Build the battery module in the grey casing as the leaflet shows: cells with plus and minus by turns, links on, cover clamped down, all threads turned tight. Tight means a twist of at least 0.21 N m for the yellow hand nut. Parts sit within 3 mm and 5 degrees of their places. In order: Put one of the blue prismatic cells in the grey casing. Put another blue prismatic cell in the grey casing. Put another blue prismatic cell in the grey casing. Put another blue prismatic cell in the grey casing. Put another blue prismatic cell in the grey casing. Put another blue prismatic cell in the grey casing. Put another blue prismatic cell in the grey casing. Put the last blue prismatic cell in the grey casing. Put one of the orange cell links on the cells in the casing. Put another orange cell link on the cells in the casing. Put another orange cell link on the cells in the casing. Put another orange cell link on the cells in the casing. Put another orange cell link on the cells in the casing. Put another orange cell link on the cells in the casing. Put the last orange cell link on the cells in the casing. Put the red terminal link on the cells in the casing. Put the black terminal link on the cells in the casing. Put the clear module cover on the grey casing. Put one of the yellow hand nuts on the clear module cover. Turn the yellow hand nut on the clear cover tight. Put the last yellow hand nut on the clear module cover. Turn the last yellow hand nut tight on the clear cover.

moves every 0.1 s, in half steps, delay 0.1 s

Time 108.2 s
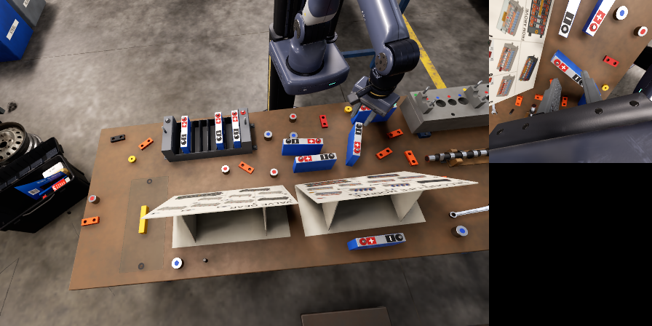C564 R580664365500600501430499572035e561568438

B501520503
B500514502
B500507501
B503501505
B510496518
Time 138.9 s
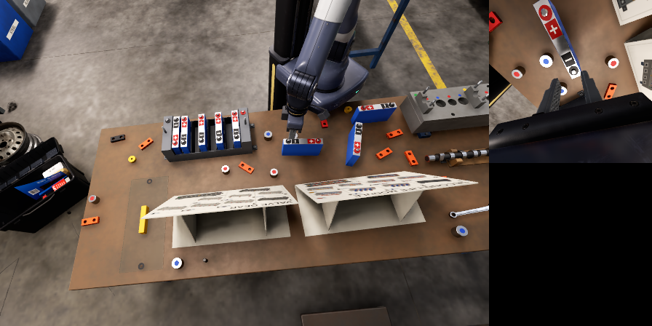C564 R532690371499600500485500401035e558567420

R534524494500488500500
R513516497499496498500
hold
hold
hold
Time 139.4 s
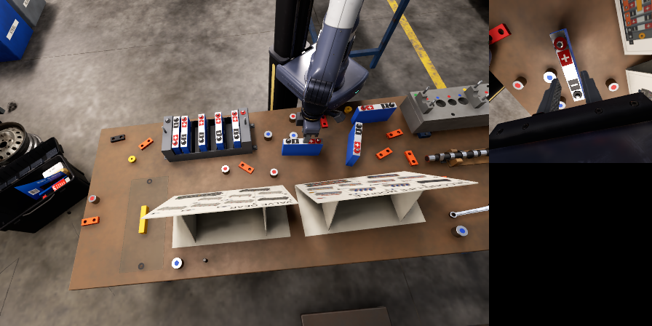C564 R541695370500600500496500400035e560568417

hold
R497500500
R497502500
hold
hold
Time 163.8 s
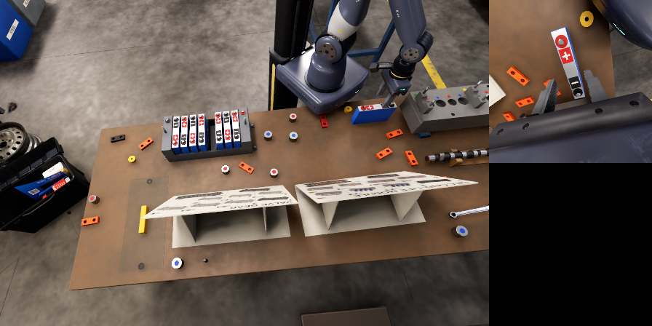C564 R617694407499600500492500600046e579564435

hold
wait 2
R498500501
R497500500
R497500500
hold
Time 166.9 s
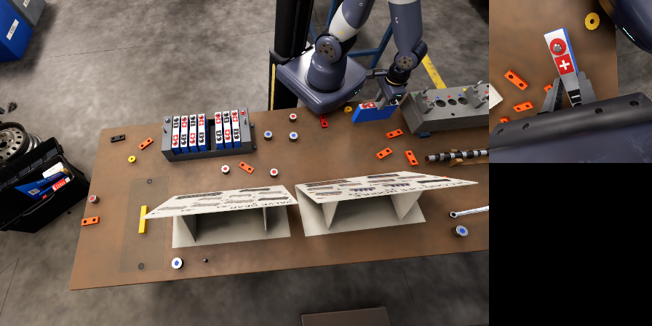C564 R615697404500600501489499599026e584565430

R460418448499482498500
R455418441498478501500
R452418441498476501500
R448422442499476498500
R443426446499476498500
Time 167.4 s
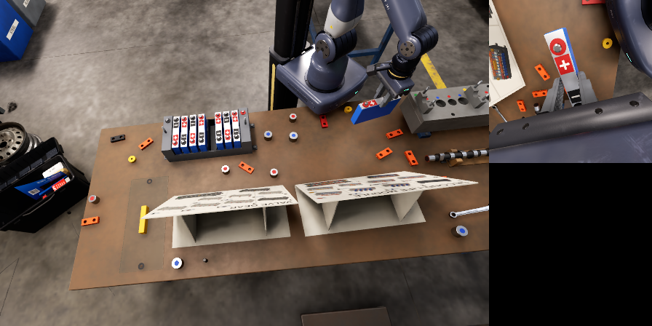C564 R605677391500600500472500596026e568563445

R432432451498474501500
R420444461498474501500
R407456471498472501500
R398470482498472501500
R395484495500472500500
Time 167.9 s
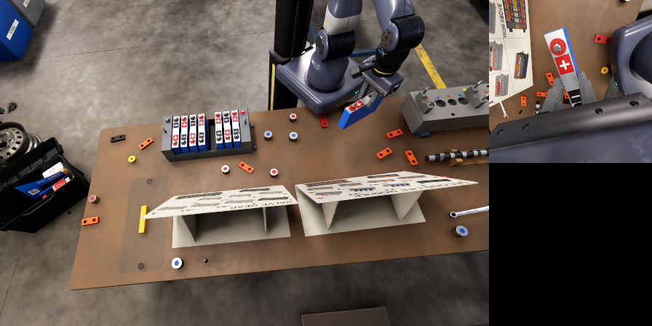C564 R582660379501600500447500585026e567564453

R393494502501474502500
R394498506500474503500
R392500507500474503500
R392500510500474500500
R390500509500474500500
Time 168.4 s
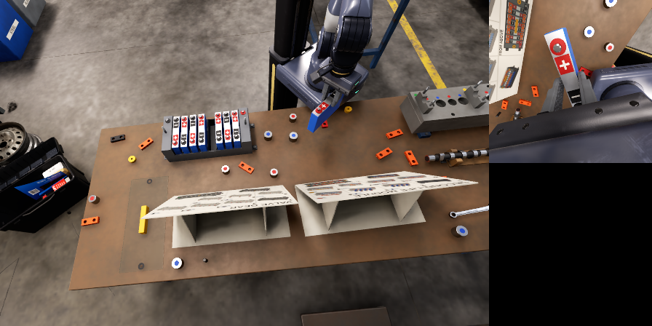C564 R556660380500600500429500571026e572564454

R392498507500474503500
R389498507500474503500
R390500509501476502500
R392500507501476502500
R392500507500474500500
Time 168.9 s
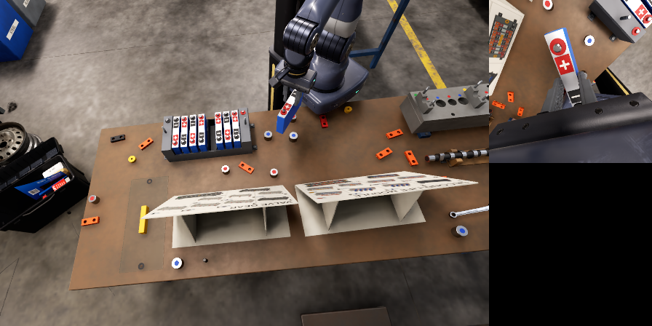C564 R524661383500600500413500550026e570563444

R390500509500474500500
R390500509500474503500
R392498507500474503500
R392498507500474500500
R393500509500474500500
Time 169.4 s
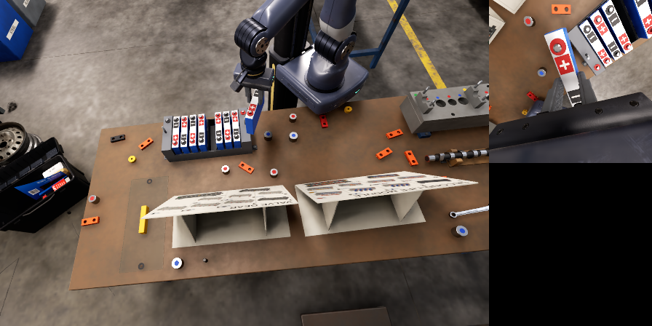C564 R494662385500600500404500527026e557565432

R390500509501474502500
R393500509500474503500
R395506508498476501500
R398514508500476500500
R409532507501478502500
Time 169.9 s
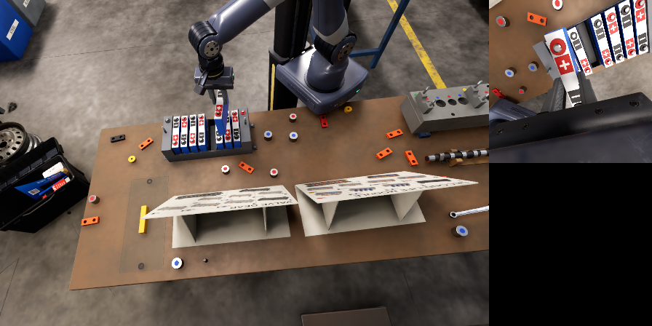C564 R465664387501600500400501503026e537571425

R428546505500482503500
R460546503
R486536501500496500500
R500518500
hold
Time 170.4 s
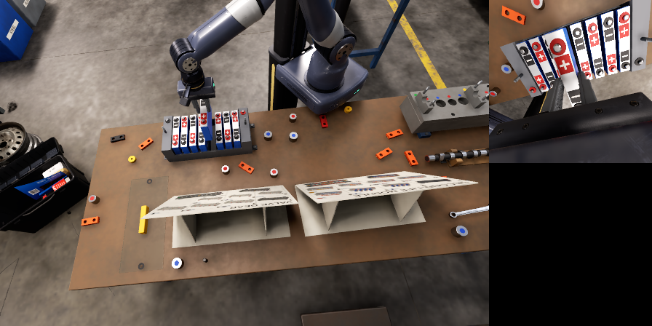C564 R452676388500600500400500492026e522580420

R503494500
hold
hold
hold
R504494499
R506494501
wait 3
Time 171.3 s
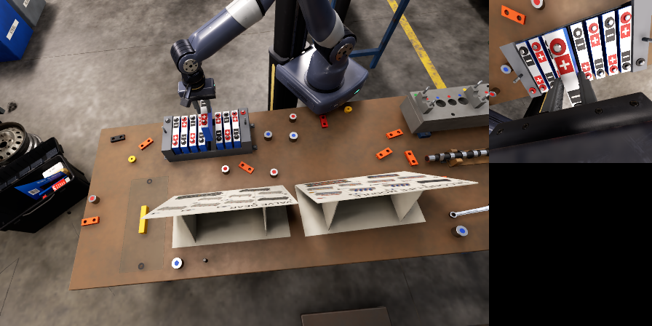C564 R452676388500600500400500492026e522580420

R503502500
R503510500501502502500
R503520500
R503528500
R503538500
R502544499
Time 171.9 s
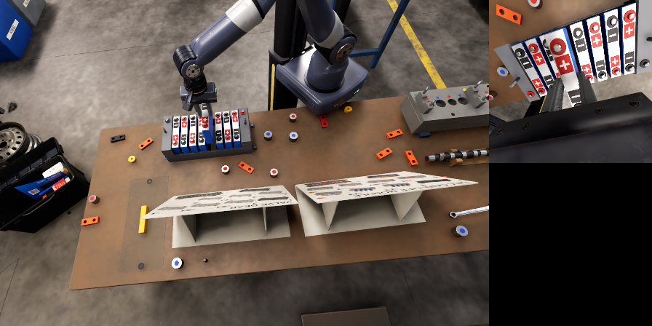C564 R452681388500600501400500493026e520582419

R503548500
R503548500
R501544502
R503542500
R503532500
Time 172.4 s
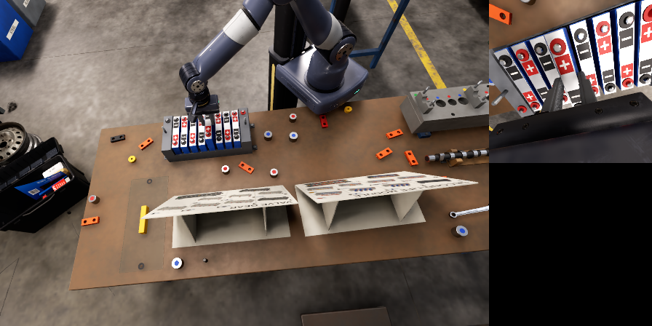C564 R452694388500600501400500493026e515586417

R503516500
R501504502
hold
hold
R503494500
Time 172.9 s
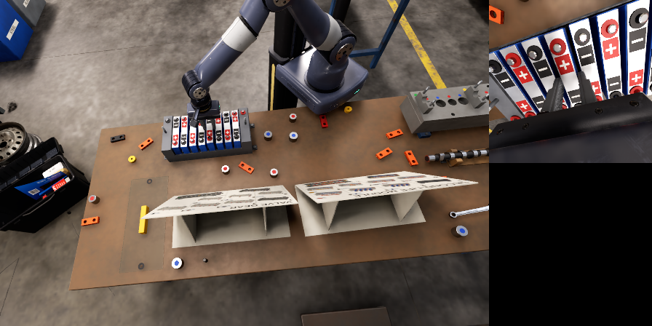C564 R452701388500600501400500493026e512589416

R503498500501500502520
hold
R503496500500500500500
hold
hold
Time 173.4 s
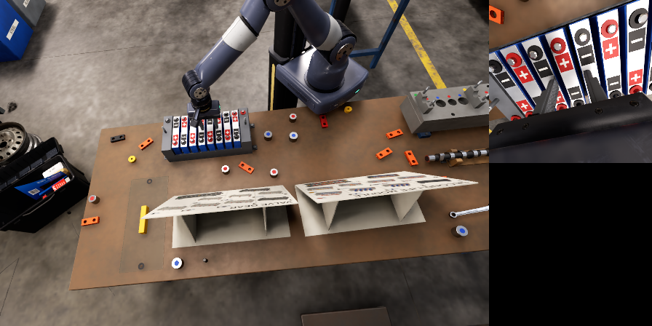C564 R452701388499600501400499493046e512589416

hold
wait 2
R503480500500500500496
R504458499500498500500
R518434497500494500500
R535420496500490500500
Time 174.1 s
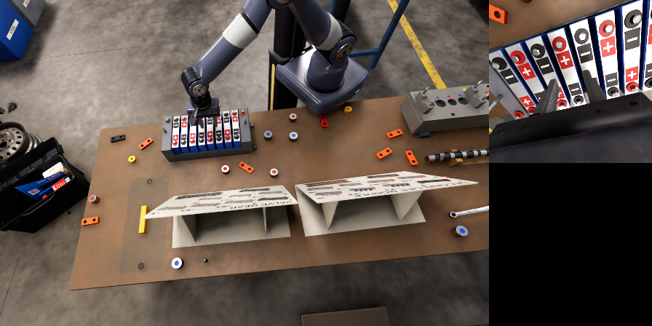C564 R452698388499600501400499492042e514587416

R565432493500480500500
R593456489502470499500
R603484486502466499500
R607504485500464500500
R610516486499464498500
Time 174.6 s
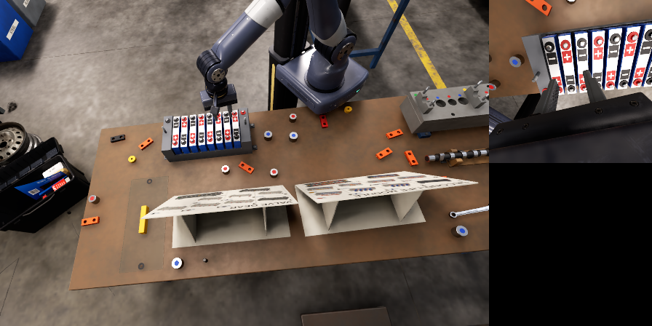C564 R468683386499600501403500474042e531575420

R607518485499464498500
R609520484500464497500
R609518484502464499500
R606518487500464500500
R607520485499464498500
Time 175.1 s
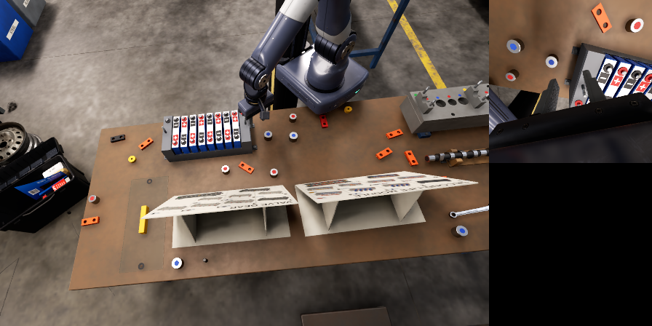C564 R501687382499600501420500440042e546569421

R609520484499466498500
R606518484499466498500
R606518487499464498500
R606520487500464497500
R607520485500464497500
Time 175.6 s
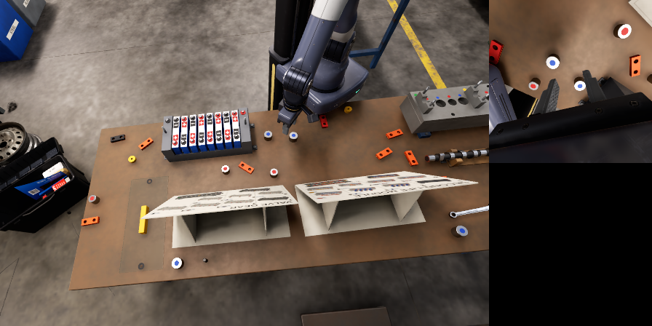C564 R530693378499600501445500417042e557567422

R608518483499464498500
R608518483499466498500
R606518484499466498500
R606518484500464497500
R606520484500464497500
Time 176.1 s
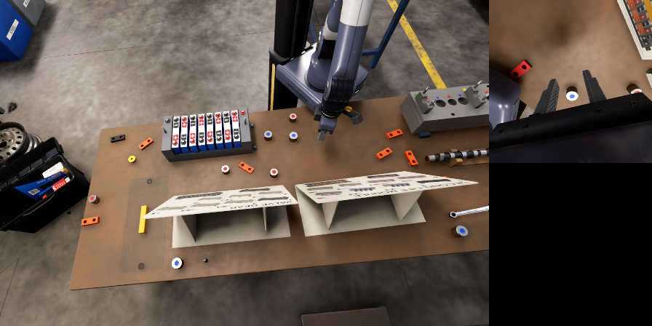C564 R560698374499600500476500403042e566567418

R608520483499464498500
R606518484499466498500
R608518483500466497500
R611520483500464497500
R608520483499464498500
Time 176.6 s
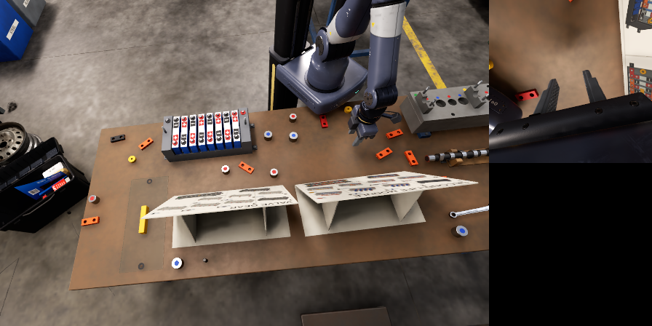C564 R590704370499600500511500401042e579570409

R606520484499466498500
R603526484500468497500
R595530485502470499500
R564532488502478499500
R535530493499488498500
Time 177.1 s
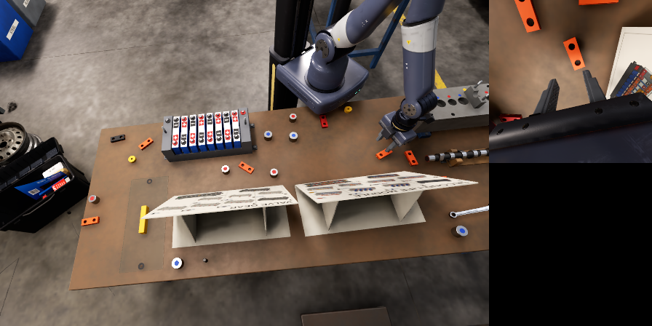C564 R615710367499600500539500408042e596578401

R515518496
hold
hold
hold
hold
hold
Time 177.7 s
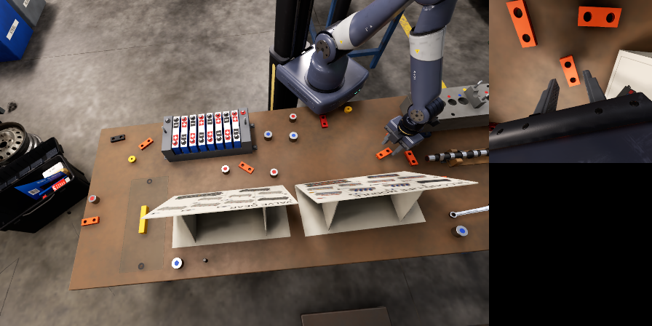C564 R623715366500600500547500412042e600581398

R496498501
hold
R496500501
hold
hold
R497512500
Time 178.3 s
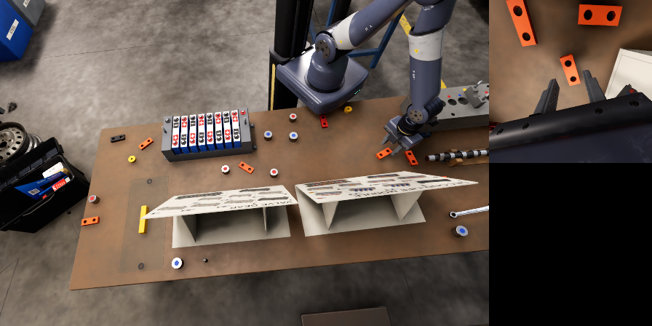C564 R622715366500600500547500412042e600581398

R497526500
R499536498
R499540498
R497536500
R498524501
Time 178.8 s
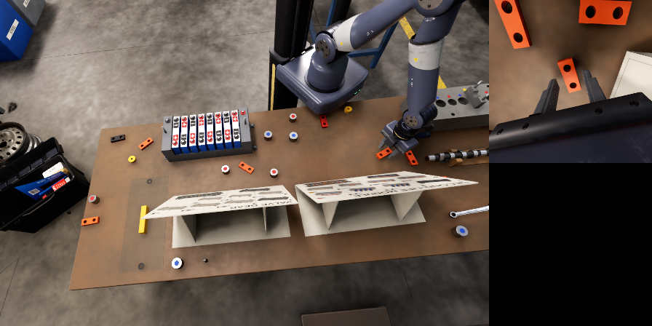C564 R622722366500600500547500412042e603585393

R498510501
hold
R498500501502498499500
hold
R498498501500500500500
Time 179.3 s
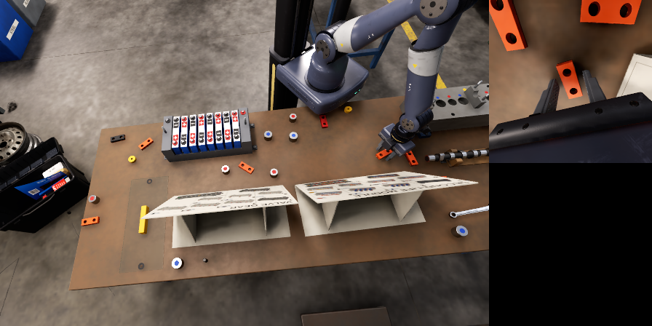C564 R622726366500600500547500412042e604588391

hold
hold
R500500500500500500460
R500500500500500500460
R497500500500500500460
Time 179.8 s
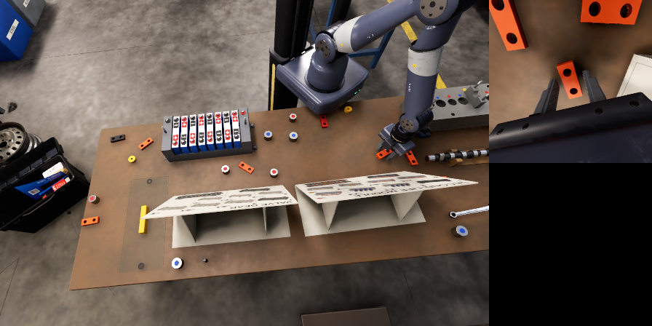C564 R622726366500600500547500412040e604588391

hold
R498498501
hold
hold
hold
R496484501
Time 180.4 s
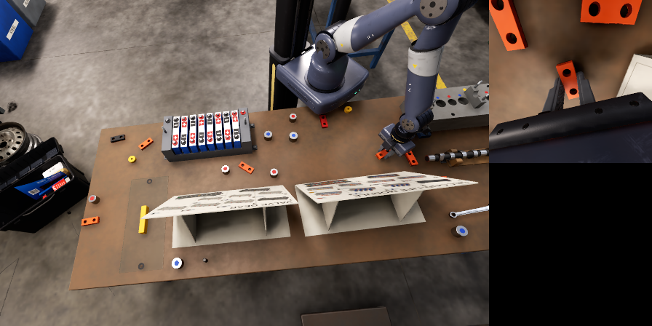C564 R622726366500600501547501412023e604588391

R488468501
R470452500499502498500
R447440500500504500500
R427436501500506500500
R414438500500506500500
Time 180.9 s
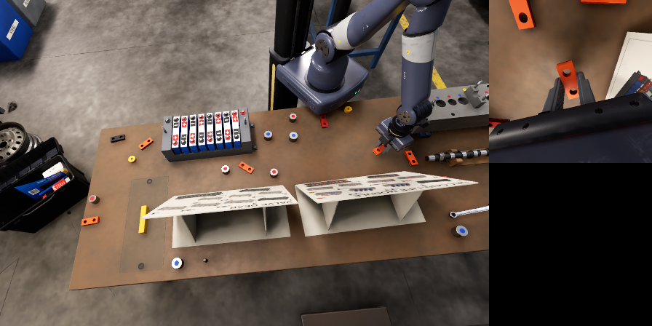C564 R614714365500600500545500411023e597580397

R408440502500506500500
R406444502501506502500
R403448502500506503500
R402454500500506503500
R397460504501506502500
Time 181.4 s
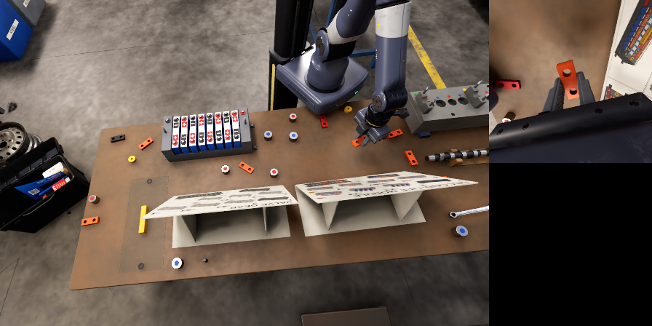C564 R591700365501600500540500409023e578570410

R397468504501506502500
R396476502498506501500
R392482505498508501500
R391490506501508502500
R390496504501506502500
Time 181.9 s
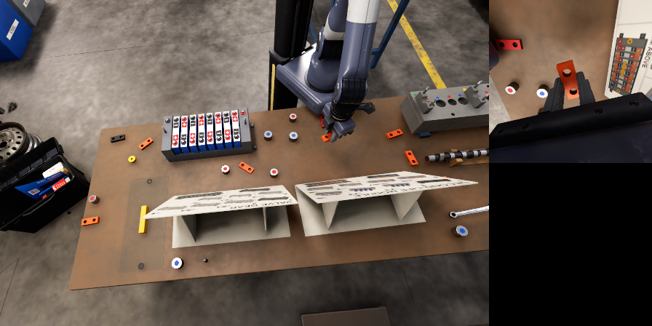C564 R560691367501600500534499406023e567566419

R390500504500506503500
R389500507500508503500
R391498506501508502500
R391500506501506502500
R388500505501506502500
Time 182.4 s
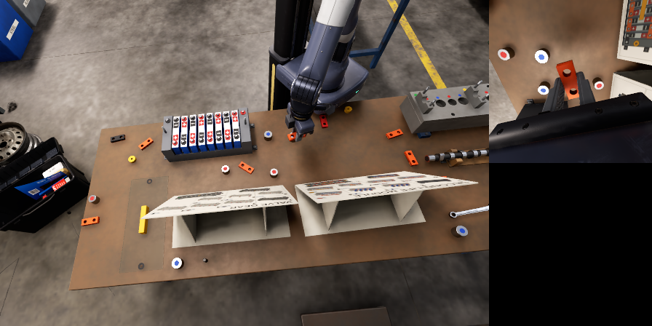C564 R530691368501600500527500404023e557568418

R391500506501506502500
R392500505500506503500
R391500506500508503500
R391498506500508500500
R394498506500506500500
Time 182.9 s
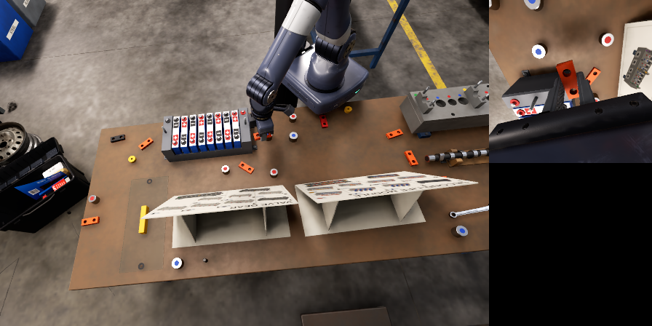C564 R503691370501600500522500402023e543572414

R391500506501506502500
R392500507501506502500
R394498506500508503500
R394498506498508501500
R396498506500506500500
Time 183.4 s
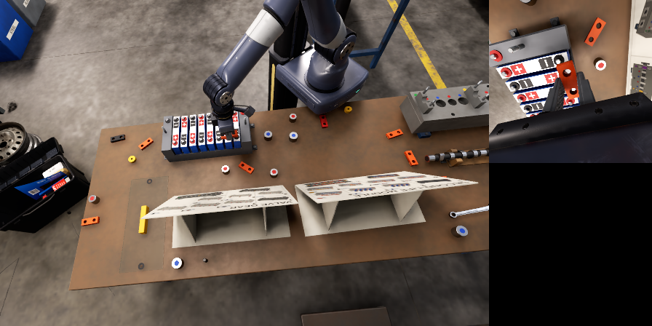C564 R470691372501600500514500401023e527580411

R394500506501506502500
R401506506500506503500
R408512505498506501500
R435518504500504500500
R464522502501504502500
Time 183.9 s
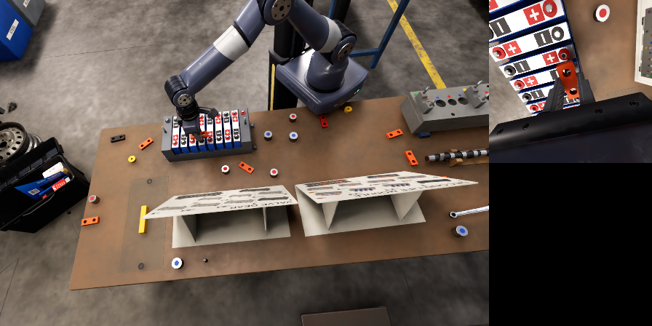C564 R443693373501600500509500400023e510594410

R487514500500502503500
hold
R503498500
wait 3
R504498499
R507498500
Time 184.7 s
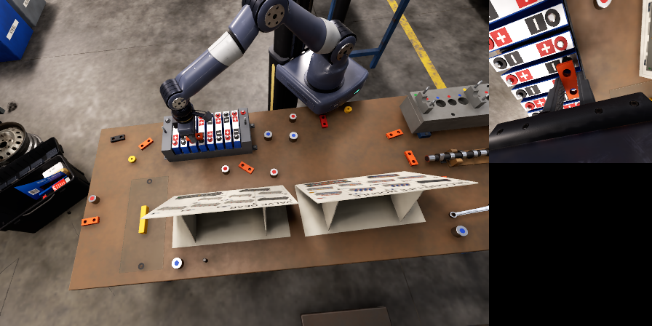C564 R439696374500600500508500400023e506598409

hold
hold
hold
R503500500
R503504500
R504508499502502499500
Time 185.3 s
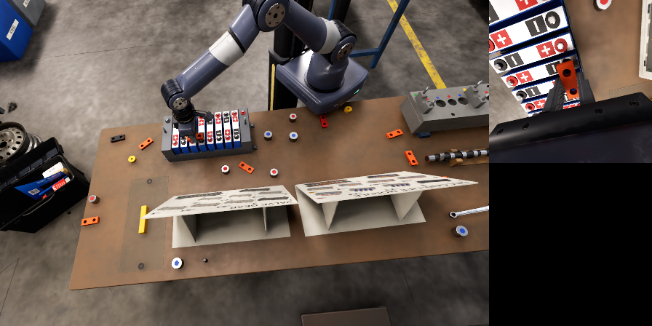C564 R440696373500600500508500400023e507598409

R504510499
R503510500
R503508500
R503508500
R503510500
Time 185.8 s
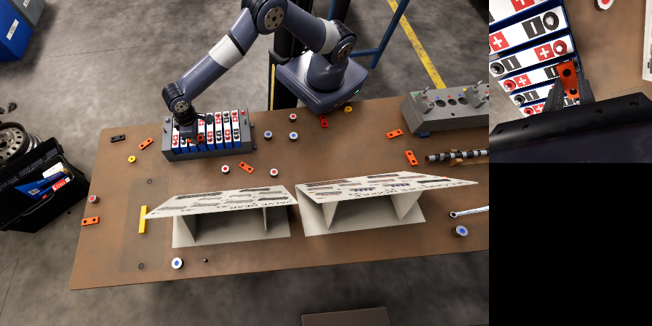C564 R441699373501600501507501400023e506599408

R501508502
hold
hold
hold
R503498500500500500519
hold
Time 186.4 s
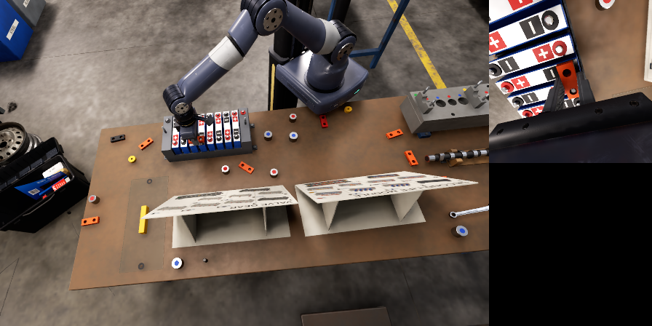C564 R440700373501600501507501400023e505600408

hold
hold
hold
hold
R503484500
R506464498500502503500
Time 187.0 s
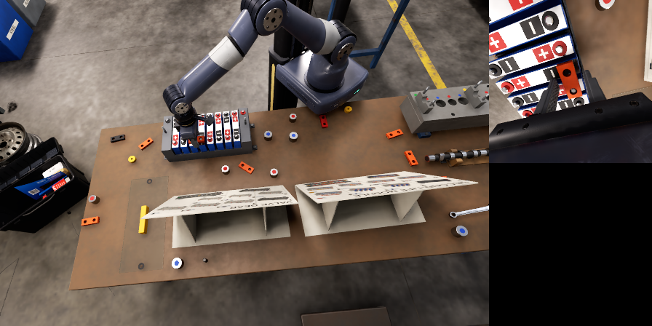C564 R441700373501600501507501400042e505600408

R521446491500508503500
R542440485500516500500
R560450476500526500500
R575468470500532500500
R581486468500534500500
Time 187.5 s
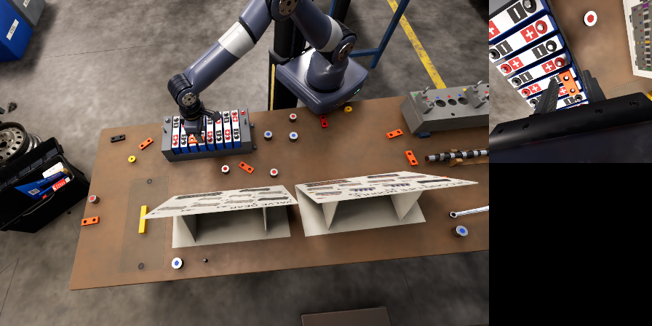C564 R451687369500600500491500400042e514591409

R581498468500534500500
R581502468500534500500
R580506469500534500500
R578520467499534498500
R574536468497532500500
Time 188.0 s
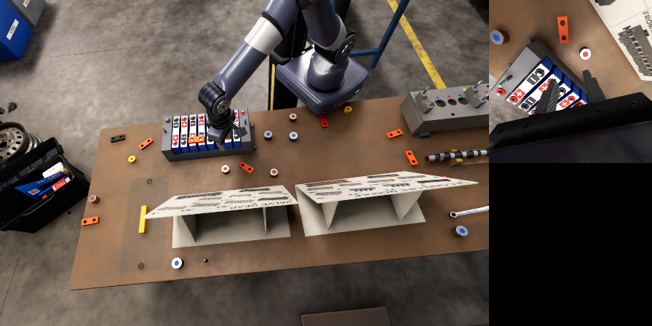C564 R473687360499600501460500408042e526583407

R563560474500528500500
R547576482500520500500
R529586488500512500500
R514582495
R504562499
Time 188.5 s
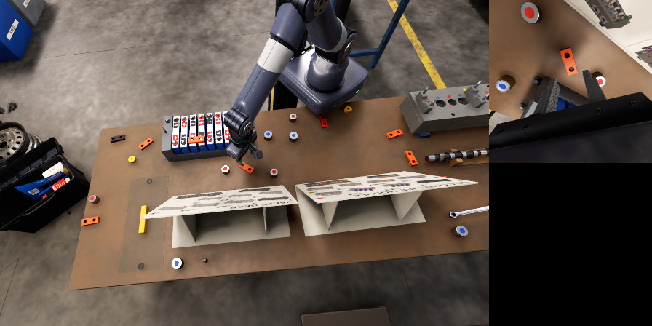C564 R486707355499600501443500418042e528586399

R501542502
R501522502
hold
hold
hold
hold
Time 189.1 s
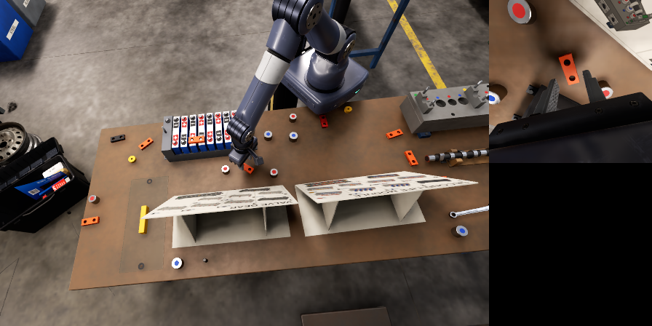C564 R486715355499600500443500418042e524591395

hold
R498498501
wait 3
R503512500499502498500
R504528499
R504538499
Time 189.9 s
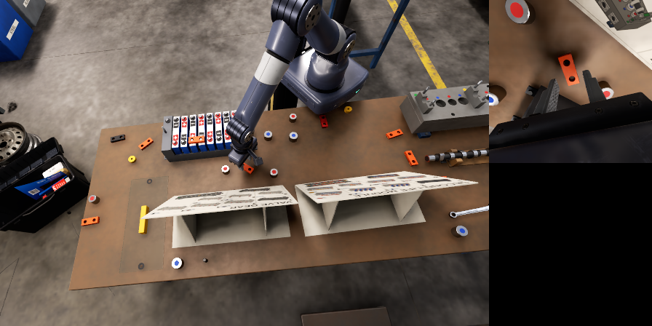C564 R486716355500600500442500418042e524592394

R504542499
R503536500
R501524502
R501510502
hold
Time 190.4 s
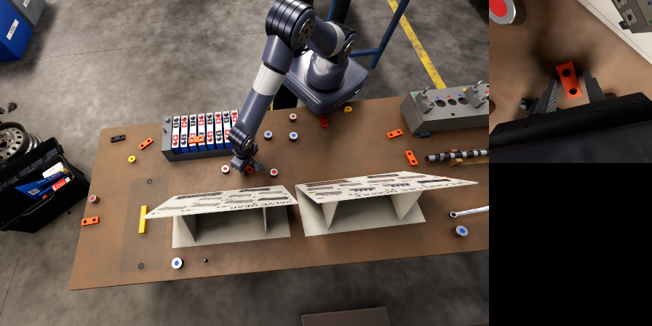C564 R486726355500600500442500419042e520598391

hold
R501500502500500500460
R500500500500500500460
R500498500500500500460
hold
hold
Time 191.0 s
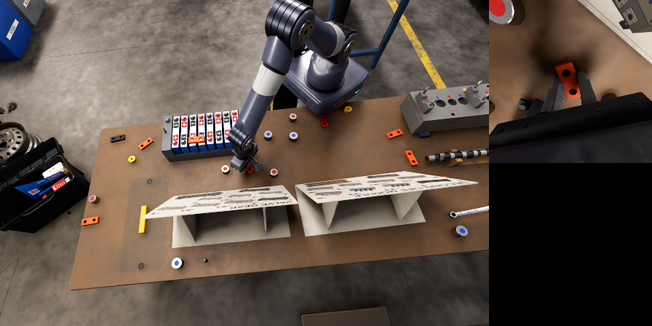C564 R486726355500600500442500419024e520598391

hold
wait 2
R503484500
R503466500
R501440502
R495420504500498500500
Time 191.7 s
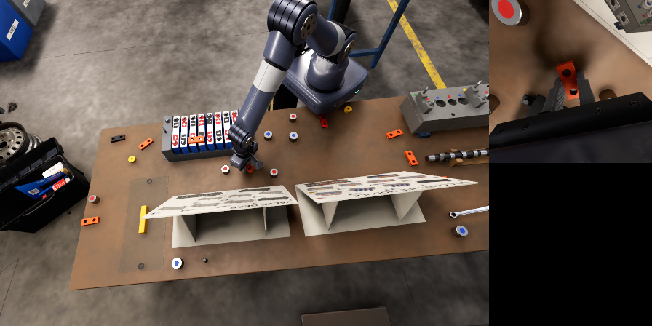C564 R486721354500600500442500419023e521596392

R485408507500494500500
R470408510500490500500
R451416515500484500500
R435430520500480500500
R421448523500476500500
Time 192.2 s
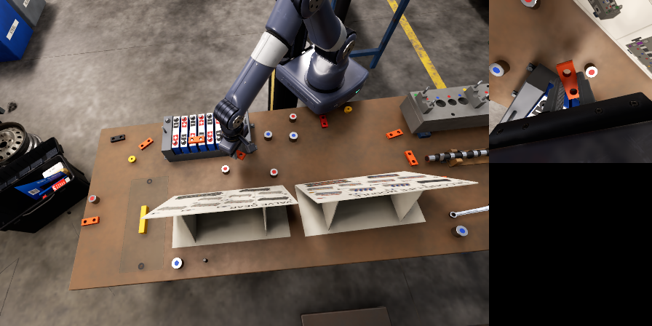C564 R477697357500600500450500413023e526585401

R411460526501472502500
R408472528501470502500
R406476529500468500500
R405478528500470500500
R404478526500470503500
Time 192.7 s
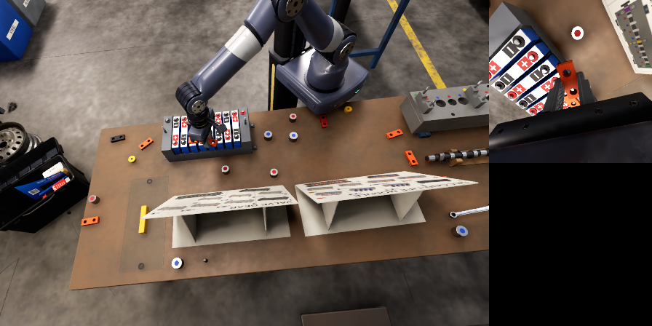C564 R455689363501600500473500404023e517590406

R407484526500470503500
R408492528500470500500
R416512525500472500500
R432532520500478503500
R460540510500486503500
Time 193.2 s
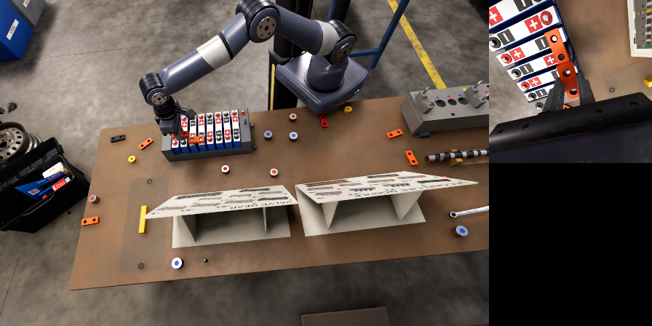C564 R429687371501600500501500400023e501605408

R485536504
R500518500
R503504500
hold
hold
hold
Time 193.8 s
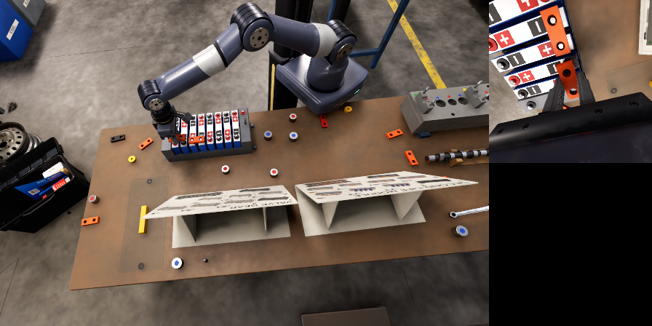C564 R423694372500600500508500400023e497611408

hold
R504498499
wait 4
R502502499
R500508500500502500500
R501510502
